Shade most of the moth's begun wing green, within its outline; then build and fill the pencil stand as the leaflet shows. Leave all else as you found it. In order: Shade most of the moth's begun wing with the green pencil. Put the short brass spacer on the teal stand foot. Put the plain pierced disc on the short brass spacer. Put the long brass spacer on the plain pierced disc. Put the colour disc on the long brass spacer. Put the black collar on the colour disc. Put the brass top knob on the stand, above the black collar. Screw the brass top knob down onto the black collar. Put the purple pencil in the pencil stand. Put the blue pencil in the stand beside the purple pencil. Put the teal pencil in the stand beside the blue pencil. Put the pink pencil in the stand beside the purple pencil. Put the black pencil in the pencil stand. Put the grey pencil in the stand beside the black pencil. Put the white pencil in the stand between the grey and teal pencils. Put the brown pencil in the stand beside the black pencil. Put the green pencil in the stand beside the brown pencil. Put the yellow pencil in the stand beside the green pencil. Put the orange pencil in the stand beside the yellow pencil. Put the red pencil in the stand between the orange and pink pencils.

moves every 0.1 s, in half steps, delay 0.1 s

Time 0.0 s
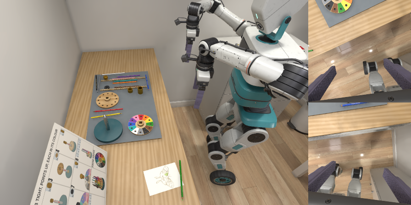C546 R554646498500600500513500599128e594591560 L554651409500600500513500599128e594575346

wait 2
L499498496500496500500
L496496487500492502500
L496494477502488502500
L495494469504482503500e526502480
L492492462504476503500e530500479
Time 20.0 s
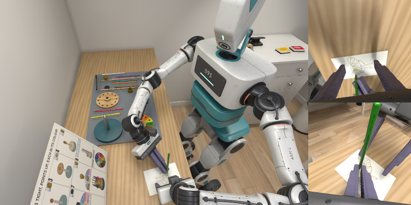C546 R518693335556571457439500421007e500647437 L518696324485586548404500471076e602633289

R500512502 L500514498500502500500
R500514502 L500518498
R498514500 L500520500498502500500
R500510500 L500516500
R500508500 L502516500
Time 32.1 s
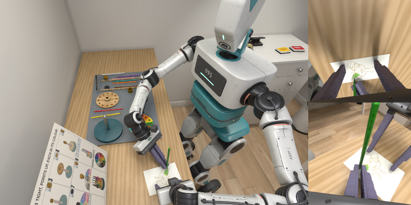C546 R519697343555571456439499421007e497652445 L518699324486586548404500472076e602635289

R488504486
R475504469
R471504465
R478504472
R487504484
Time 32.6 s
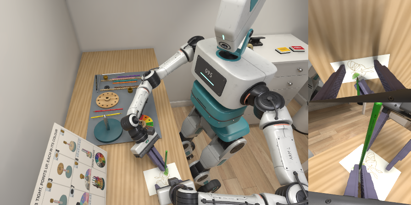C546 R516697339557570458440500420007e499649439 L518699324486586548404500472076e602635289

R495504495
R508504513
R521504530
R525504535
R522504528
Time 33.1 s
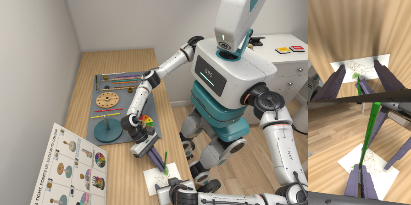C546 R516697340555571457439499421007e498650442 L518699324486586548404500472076e602635289

R513504516
R504504503
R488504486
R475504469
R471504465
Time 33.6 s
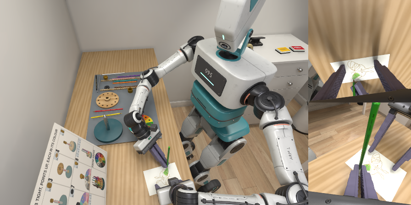C546 R518697343557570457440500420007e497651445 L518699324486586548404500472076e602635289

R478504472
R487504482
hold
hold
hold
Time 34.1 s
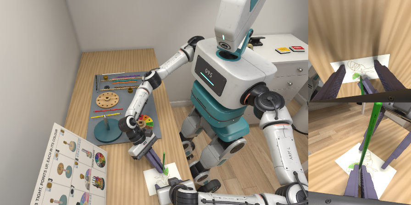C546 R514697337556571457440500420007e500648437 L518699324486586548404500472076e602635289

R496504499
R497504504
R507504517
R521504532
R527504535
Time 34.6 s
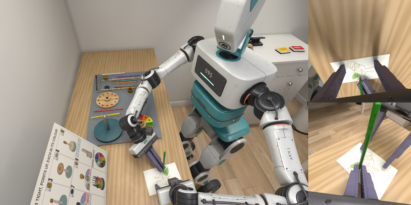C546 R515697340556571457439499421007e499649440 L518699324486586548404500472076e602635289

R522504528
R512504516
R501504504
R488504486
R475504469
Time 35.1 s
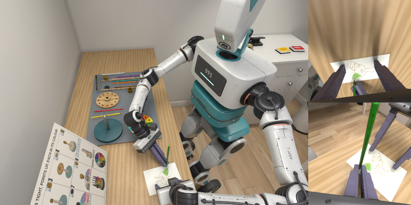C546 R518697344556571457439500420007e496652447 L518699324486586548404500472076e602635289

R472504463
R479504470
R487504484
R494504497
R508504513
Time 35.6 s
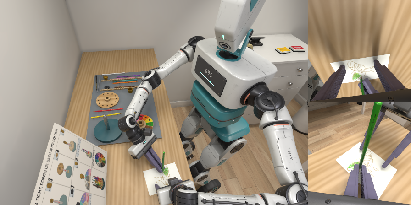C546 R513697338556571457440500420007e499648438 L518699324486586548404500472076e602635289

R521504530
R525504535
R522504528
R512504514
R502504502
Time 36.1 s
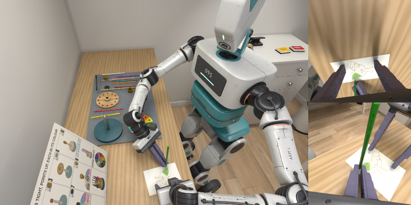C546 R518697345556571456439499421007e496651447 L518699324486586548404500472076e602635289

R488504486
R475504469
R473504465
R478504472
R487504484
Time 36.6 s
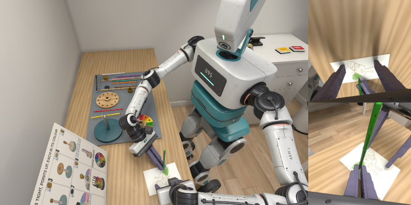C546 R514697340557570458440501420007e498649441 L518699324486586548404500472076e602635289

R494504497
R508504513
R520504528
R523504530
R522504526
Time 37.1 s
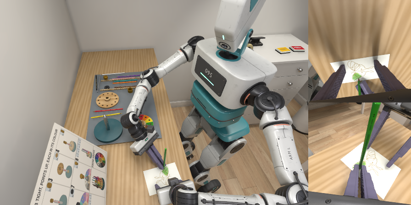C546 R516697343555571456439499421007e497650443 L518699324486586548404500472076e602635289

R512504514
R501504504
R490504488
R478504474
R475504469
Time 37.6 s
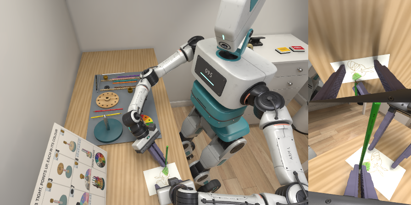C546 R516697344557570457440500420007e496651446 L518699324486586548404500472076e602635289

R480504474
R491504490
R502504502
R510504516
R518504525
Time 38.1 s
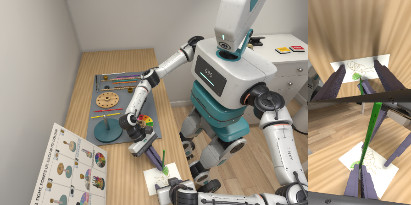C546 R514697341556571457439499421007e498649441 L518699324486586548404500472076e602635289

R518504523
R515504519
R509504510e501512508
R503504505
hold
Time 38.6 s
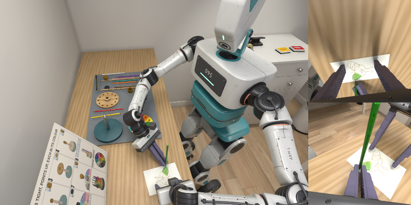C546 R517697345556571456439499421007e496652448 L518699324486586548404500472076e602635289

hold
R507504497
R509504493
R512504490
R510504487
R509504485
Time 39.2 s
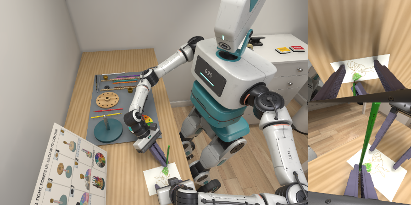C546 R519697345556571457439500421007e497652447 L518699324486586548404500472076e602635289

R505504485
R503504480
R502504478
R501504480
R499504482
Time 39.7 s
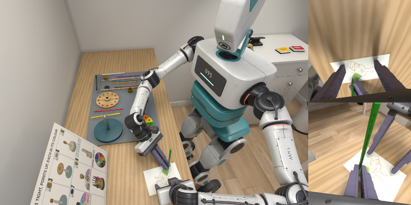C546 R520697341556571457440500420007e498651443 L518699324486586548404500472076e602635289

R497504481
R495504481
R491504480
R491504480
R492504485
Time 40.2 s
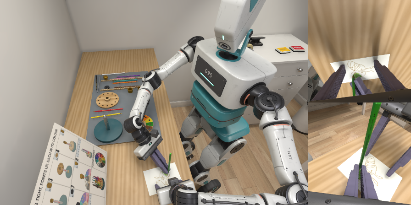C546 R519697337557571457440500420007e500650438 L518699324486586548404500472076e602635289

R493504491
R490504496
R488504500
R483504505
R481504507
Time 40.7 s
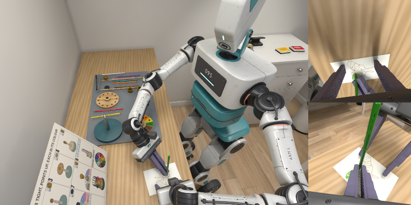C546 R518697335556571457440500420007e501649436 L518699324486586548404500472076e602635289

R480504509
R482504509
R486504510
R490504509
R497504506
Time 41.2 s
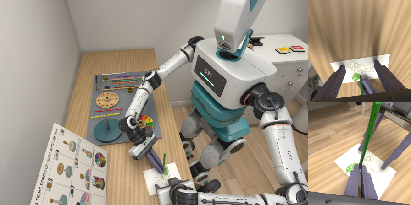C546 R514697337556570457439500421007e500649437 L518699324486586548404500472076e602635289

R501504504
R505504505
R507504505
R510504512
R515504519
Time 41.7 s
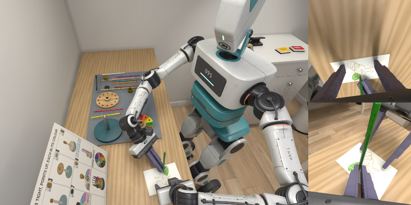C546 R514697339556571456439499421007e499649439 L518699324486586548404500472076e602635289

R515504519
R515504517
R514504514
R510504512
hold
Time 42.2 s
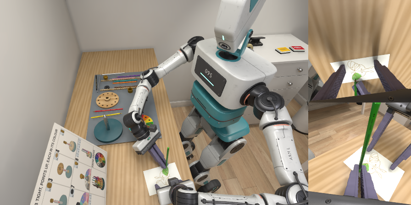C546 R518697343556571456439499421007e497652446 L518699324486586548404500472076e602635289

hold
R502496500
R500486500
R498486498
hold
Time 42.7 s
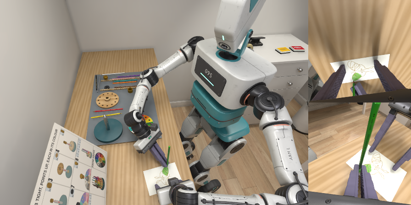C546 R519696344556571457439500421007e496651446 L518699324486586548404500472076e602635289

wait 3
R498502498
R499502496
hold
R498502498
hold
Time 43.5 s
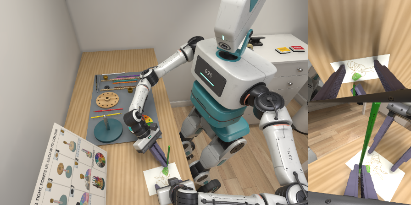C546 R519695344556571457439500420007e496651446 L518699324486586548404500472076e602635289

hold
R496500499500498502500 L502514500
R492498499497498508500 L502506500
R488496500494496513500 L500492500
R484492501490492521500 L500476500
R477488502489490527500 L500462502
R473488502487488530500 L500462500500500502500
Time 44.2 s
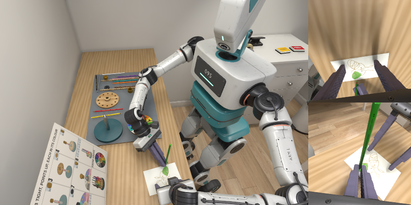C546 R516694344550574456443490418007e495649447 L518697324487587548404500472076e602634289

R473488502487488532500 L500474500e500486498
R473488502487488532500 L500484500e500488498
R473488502489488531500 L500492502
R473492502491488531500
R473494502492486533500
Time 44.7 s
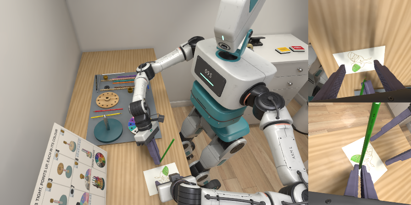C546 R509691344532581451459465416007e491645452 L518691324486587548404500472076e602632288

R473498502492486533500
R473498502492488533500
R473498502494488534500
R473498504496486534500
R471498503496486534500
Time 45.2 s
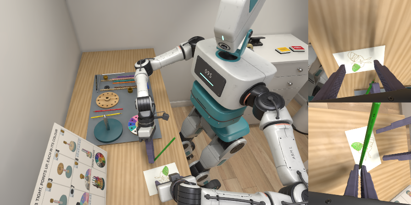C546 R502690345514585448481451415007e489640454 L518690324486587548404500472076e602632288

R473500504499486532500
R473500502501486533500
R473502502502486535500
R475502504502486535500
R473502504503486533500
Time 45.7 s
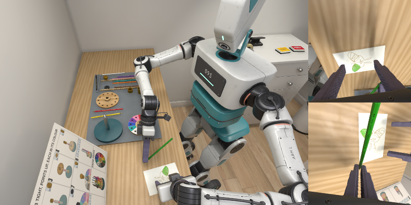C546 R494690345492585448512449415007e488636455 L518691324486587548404500472076e602632288

R473504504505488533500
R473504504505488533500
R473504504507486534500
R473506504509486534500
R473510504509488532500
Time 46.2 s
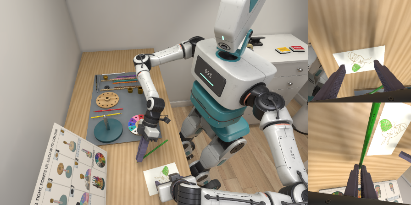C546 R486690346471581449538461416007e487633454 L518691324486587548404500472076e602632288

R473512504511490532500
R473514504511490532500
R475514504513490533500
R475514506513490531500
R479514505510490526500
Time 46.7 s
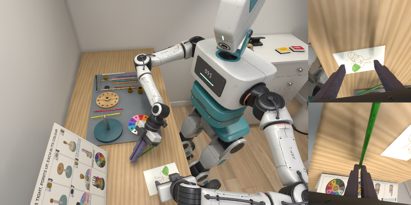C546 R479694348452574453556484419007e488631450 L518691324486587548404500472076e602632288

R483516503507492521500
R489518502506496513500
R496516501503498507500
R498512500
R500510500500500502510
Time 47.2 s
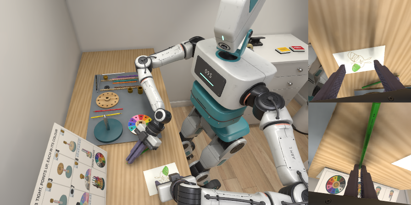C546 R475698348443569455562500422007e489632448 L518691324486587548404500472076e602632288

hold
hold
hold
hold
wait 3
R500496498
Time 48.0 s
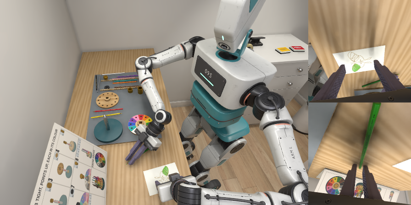C546 R475699348442568455562500421017e490633447 L518691324486587548404500472076e602632288

R500488500500498498500
R497470506502496498500
R491458515505494497500e486462524
R485450528507488495500e481452541
R477446543510482491535e477448565
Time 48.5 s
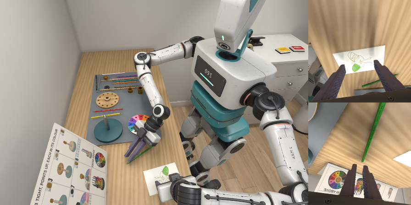C546 R474692351445570454565501424017e488628450 L518690324486587548404500472076e602631288

R470444558512474488500e476442585
R467444565514470486500
R468446570516470488500
R468448572516470488500
R473456579516468488500
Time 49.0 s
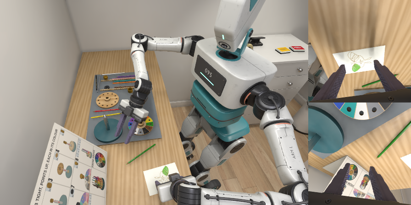C546 R466677368465581452582502443052e483614472 L518691324486587548404500472076e602631288

R478468586518468489500
R485486593520470491500
R490498600519470493500
R493506606521468493500
R494510609521468493500
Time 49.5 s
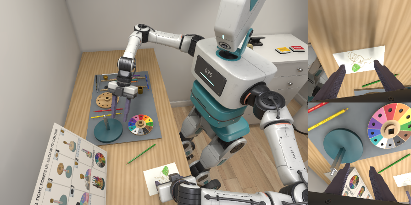C546 R461671393486590459595501470052e485609492 L518691324486586548404500472076e602631288

R496512609521470495500
R498514609521470495500
R500518609521470497500
R502524608520472499500
R507530607518474501500
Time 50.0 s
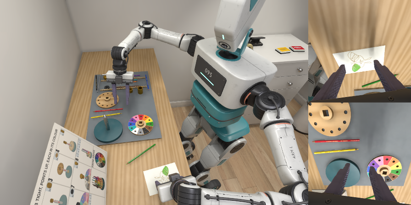C546 R460675422499596474600501499052e490611508 L518691324486587548404500472076e602631288

R509534605518476501500e528502549
R511536603518478501500
R511534603518478503500
R511536603516476503500
R510536601516476503500
